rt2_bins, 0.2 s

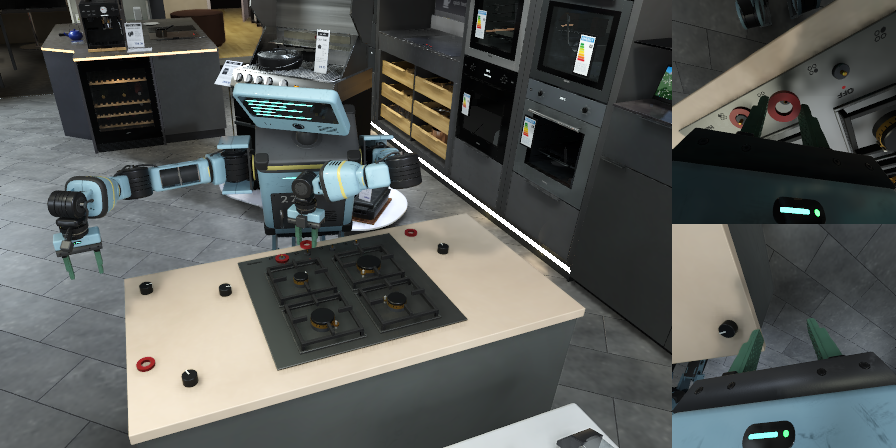R 515 -631 997, -1 -1 -100, 33 -95 1, 62. L 295 -16 924, 0 -1 -100, 44 90 -1, 42. Base. Camera 1756 -49 1812, -87 8 -49, 9 100 0

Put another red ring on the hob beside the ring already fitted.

0 128 128 128 128 128 128 112 129 129 118 128 128 128 185 128 128 128
